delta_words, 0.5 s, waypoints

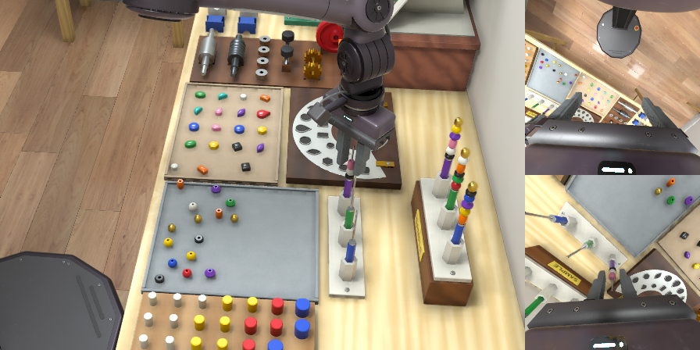R 161 798 869, 0 100 0, -70 0 71, 25. L -278 509 1105, 0 100 0, -42 0 91, 110. Base. Camera 922, 1 69 72, 100 -2 0

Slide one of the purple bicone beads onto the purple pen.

R left 29 up 45 away 6 ccw 5 L near 1 tipaway 0 B500500500
